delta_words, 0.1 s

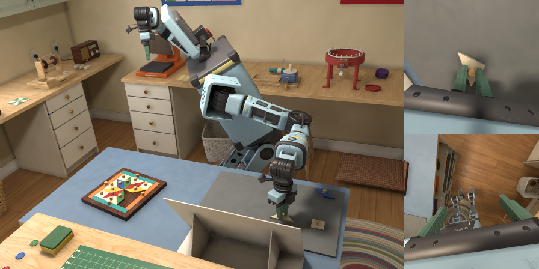R -326 524 1872, 0 100 0, -11 0 99, 110. L 226 940 1050, 1 100 1, 77 -1 64, 18. Base. Camera 971, -4 48 88, 100 8 0

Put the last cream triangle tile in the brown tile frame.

R right 0 L right 0 close 18 B500500500
